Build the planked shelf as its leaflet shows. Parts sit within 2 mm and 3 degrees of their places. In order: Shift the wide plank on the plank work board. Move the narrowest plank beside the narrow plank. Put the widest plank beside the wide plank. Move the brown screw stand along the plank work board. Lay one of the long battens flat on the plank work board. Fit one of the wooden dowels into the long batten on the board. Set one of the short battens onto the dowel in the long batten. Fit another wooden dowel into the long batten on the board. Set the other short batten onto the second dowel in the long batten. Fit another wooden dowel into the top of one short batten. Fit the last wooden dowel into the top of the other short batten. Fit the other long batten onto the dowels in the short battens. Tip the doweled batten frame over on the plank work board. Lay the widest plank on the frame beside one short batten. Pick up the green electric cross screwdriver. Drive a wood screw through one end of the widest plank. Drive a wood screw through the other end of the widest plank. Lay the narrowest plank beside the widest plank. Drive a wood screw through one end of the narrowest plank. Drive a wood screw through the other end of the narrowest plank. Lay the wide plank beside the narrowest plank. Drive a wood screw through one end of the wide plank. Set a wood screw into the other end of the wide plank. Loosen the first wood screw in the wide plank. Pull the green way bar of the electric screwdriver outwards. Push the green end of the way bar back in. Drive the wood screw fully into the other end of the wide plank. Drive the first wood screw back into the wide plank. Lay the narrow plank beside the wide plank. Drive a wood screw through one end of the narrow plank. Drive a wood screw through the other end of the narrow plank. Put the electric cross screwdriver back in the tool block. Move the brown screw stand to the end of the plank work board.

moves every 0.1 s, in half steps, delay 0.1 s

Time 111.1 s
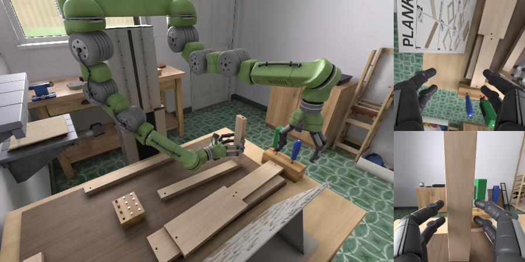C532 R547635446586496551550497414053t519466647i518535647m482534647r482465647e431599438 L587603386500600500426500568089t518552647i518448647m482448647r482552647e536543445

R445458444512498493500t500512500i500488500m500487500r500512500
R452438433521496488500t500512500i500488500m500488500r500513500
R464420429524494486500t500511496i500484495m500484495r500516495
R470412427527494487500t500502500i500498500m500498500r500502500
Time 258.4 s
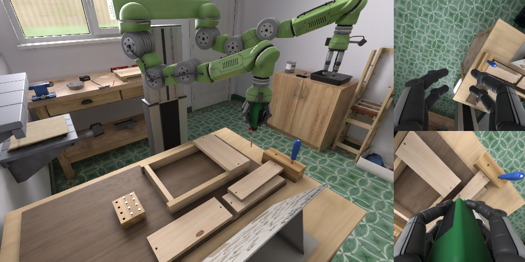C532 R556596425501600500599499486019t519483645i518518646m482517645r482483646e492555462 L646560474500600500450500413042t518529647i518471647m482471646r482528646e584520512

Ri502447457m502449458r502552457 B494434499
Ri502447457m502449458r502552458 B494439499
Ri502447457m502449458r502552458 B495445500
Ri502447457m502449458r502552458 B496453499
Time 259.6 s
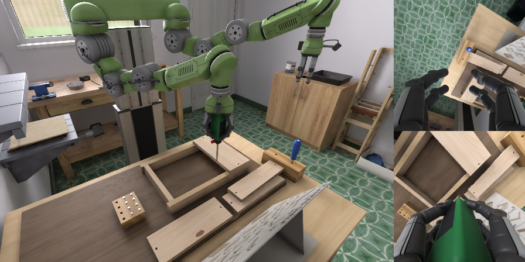C532 R521596404501600500599499485019t519483645i518518646m482517645r482483646e453555439 L611561453500600500450500414042t518529647i518471647m482471646r482528646e545520489

Ri502447457m502449458r502552458
Ri502447457m502449458r502552458
Ri502447457m502449458r502552458
Ri502447457m502449458r502552458
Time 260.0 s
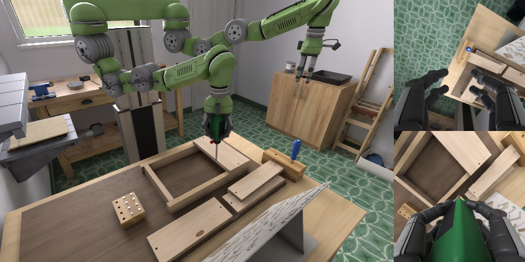C532 R519596403501600501599499485019t519483645i518518646m482517645r482483646e453555439 L610560452500600500450500414042t518529647i518471647m482471646r482528646e545520489

Ri502447457m502449458r502552458
R497496502i502447457m502449458r502552458
R479502496500502500500i502447457m502449458r502552458
R456508488500506500500i502447457m502449458r502552458
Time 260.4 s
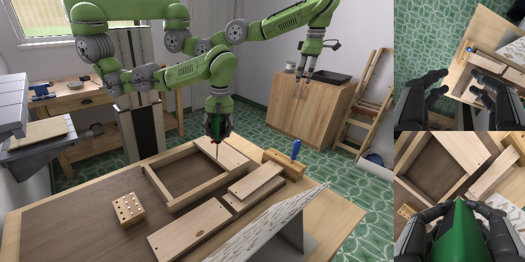C532 R520596404501600500599499485019t519483645i518518646m482517645r482483646e453555439 L611560453500600500450500414042t518529647i518471647m482471646r482528646e545520489

R429516476498514501500i502447457m502449458r502552458
R410520468498520501500i502447457m502449458r502552458
R399526463498526504500i502447457m503449458r502552458
R394530459496530505500i502447457m503449458r503552458
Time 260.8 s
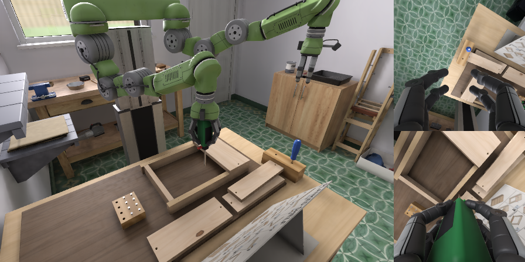C532 R506601398501600499597499475019t519483645i518518646m482517645r482483646e445559440 L610560452500600500450500414042t518529647i518471647m482471646r482528646e545520489

R395532456496532505500i503447457m503449458r503552458
R395536454496532505500i503447457m503449458r503552458
R397536453498532504500i503447457m503449458r503552457
R397538453499530503500i503447457m503449458r503552457 L494498501
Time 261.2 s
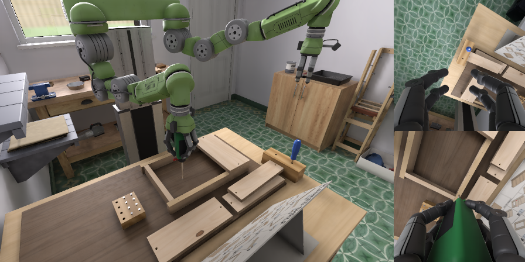C532 R485608389498600496589500454019t519483645i518518646m482517645r482483646e431566440 L610560452500600500450500414042t518529647i518471647m482471646r482528646e545520489

R395538454500528500500i503447457m503449458r503552458
R394538455500526500500i503447457m503449458r503552458
R396532458501524497500i503447457m503449458r503552457
R400528462502522496500i503447457m503449458r503552457
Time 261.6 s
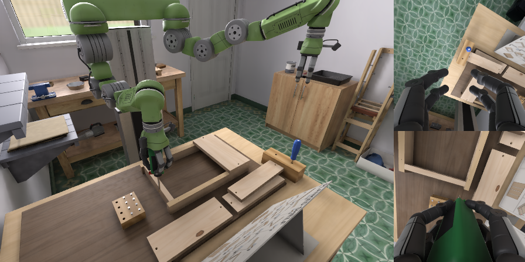C532 R464616379497600497578500438019t519483645i518518646m482517645r482483646e420572440 L610560452500600500450500414042t518529647i518471647m482471646r482528646e545520489

R411524470502522496500i503447457m503449458r503552457
R429524476503520498500i503447457m503449458r503552457
R454526485502512499500i503447457m503449458r503552457
R476530495502506499500i503447457m503449458r503552457
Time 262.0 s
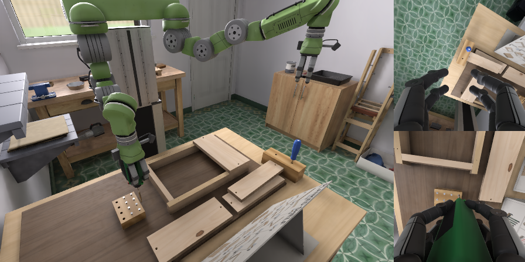C532 R448622373500600500568500427019t519483645i518518646m482517645r482483646e412575440 L610560452500600500450500414042t518529647i518471647m482471646r482528646e545520489

R493520499i503447457m503449458r503552457
R498506501t497536477i503447457m503449458r503552457
R498496501498500501500i503447457m503449458r503552457
Ri503447456m503449457r503552457
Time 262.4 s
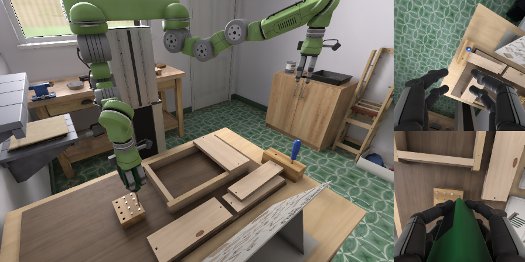C532 R446626373500600500567500426019t519483645i518518646m482517645r482483646e411578440 L610560452500600500450500414042t518529647i518471647m482471646r482528646e545520489

R497498502i503447457m503448458r503552458
R496502500i503447457m503448458r503552458
R495508499i503447457m503448458r503552458
R495512499i503447457m503448458r503552458
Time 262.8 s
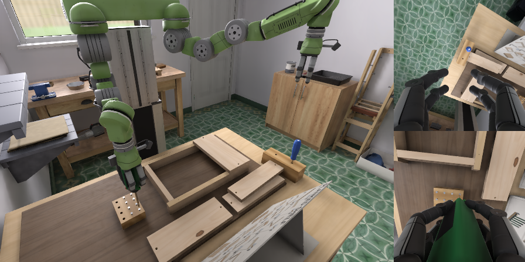C532 R446626373500600500567500426020t519483645i518518646m482517646r482483646e411578440 L610560452500600500450500414042t518529647i518471647m482471646r482528646e545520489

R497514499i503447457m503448458r503552458
R497510499500490500500i503447457m503448458r503552458
R497510502500476500500i503447457m503448458r503552458
R497510502500468500500i503447457m503448458r503552458
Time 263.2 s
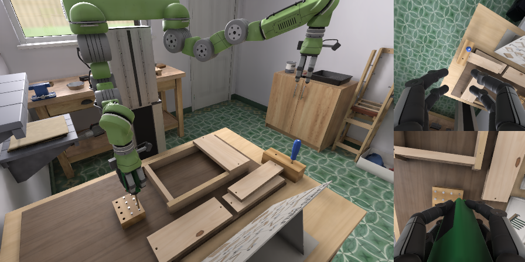C532 R446628372500600500571500429019t519483645i518518646m482517645r482483646e411579440 L610560453500600500450500414042t518529647i518471647m482471646r482528646e545520489

R497508502500466500500i503447457m503448458r503552458
R497508502502476499500i503447457m503448458r503552458
R497506502502488499500i503447457m503448458r503552458
R497506502i503447457m503448458r503552458
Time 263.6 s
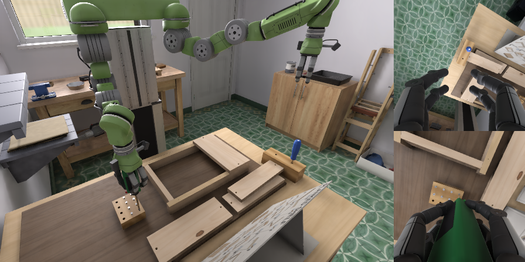C532 R446629372500600500583500444019t519483645i518518646m482517646r482483646e411580440 L610560452500600500450500414042t518529647i518471647m482471646r482528646e545520489

Ri503447457m503448458r503552458
Ri503447457m503448458r503552458
Ri503447457m503448458r503552458
Ri503447457m503448458r503552458
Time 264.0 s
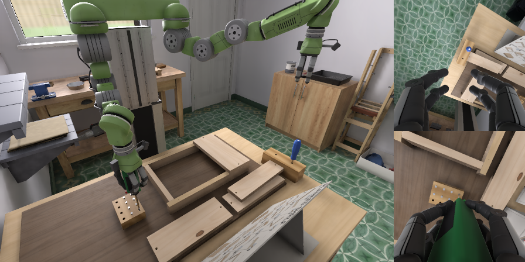C532 R446629372500600500583500445019t519483645i518518646m482517646r482483646e411580440 L610560453500600500450500414042t518529647i518471647m482471646r482528646e545520489

Ri503447457m503448458r503552458
Ri503447457m503448458r503552458
R497502502i503447457m503448458r503552458
R497488502i503447457m503448458r503552458e502502496
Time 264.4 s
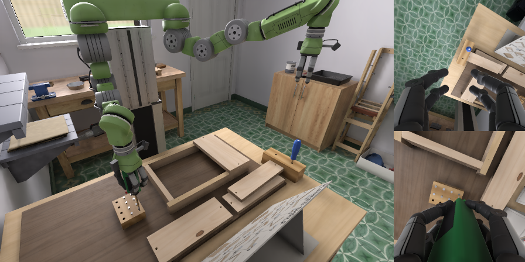C532 R446629372500600500583500445019t519483645i518518646m482517646r482483646e411580440 L610560452500600500450500414042t518529647i518471647m482471646r482528646e545520489

R497472502i503447457m503448458r503552458e503494494
R497456499i503447456m503448457r503552457
R498452501i503447456m503448457r503552457
R498456504i503447456m503448457r503552457
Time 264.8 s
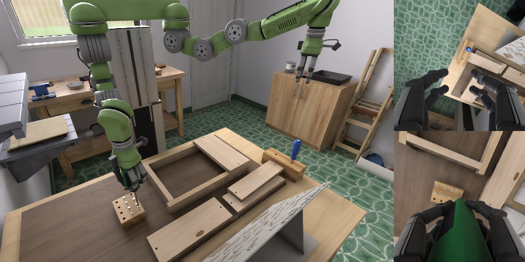C532 R446623372500600500583500445019t519483645i518518646m482517646r482483646e411579439 L610560452500600500450500414042t518529647i518471647m482471646r482528646e545520489

R498462504i503447456m503448457r503552457
R497478502i503447456m503448457r503552457
Ri503447456m503448457r503552457
Ri503447456m503448457r503552457
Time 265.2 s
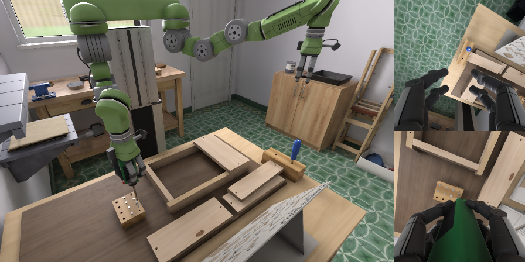C532 R446618372500600500583500444019t519483645i518518646m482517646r482483646e411575439 L610560452500600500450500414042t518529647i518471647m482471646r482528646e545520489

R498496501i503447456m503448457r503552457
R498494501i503447456m503448457r503552457 L495496503
R498484501i503447456m503448457r503552457e504490495 L495486503e502490496
R497468502i503447456m503448457r503552457e502474496 L495470503e502472496
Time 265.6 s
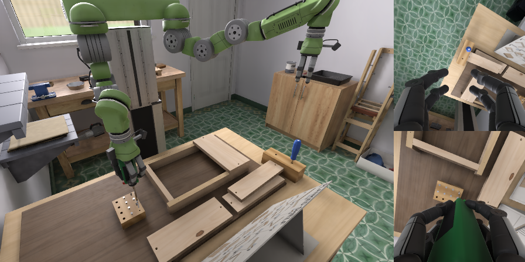C532 R446618372500600500583500444019t519483645i518518646m482517646r482483646e411575439 L610560452500600500450500414042t518529647i518471647m482471646r482528646e545520489

R497452502i503447456m503448457r503552457e502458496 L495454503e502456496
R497446502i503447456m503448457r503552457e502450496 L495446503e502448496
R497446502i503447456m503448457r503552457e504448495 L495446503e502450496
R497454502i503447456m503448457r503552457e502454496 L495456503e502458496
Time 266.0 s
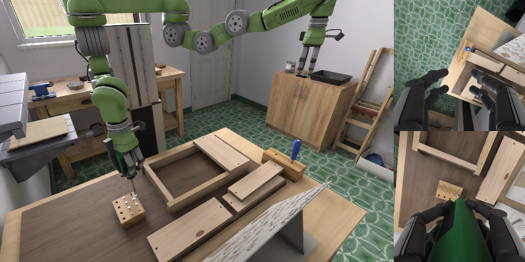C532 R446608372500600500583500444019t519483645i518518646m482517646r482483646e412567439 L610551452500600500450500414042t518529647i518471647m482471646r482528646e545512489

R498470501i503447456m503448457r503552457e502466499 L495472503e503474498
Ri503447456m503448457r503552457e502488499
Ri503447456m503448457r503552457
Ri503447456m503448457r503552457
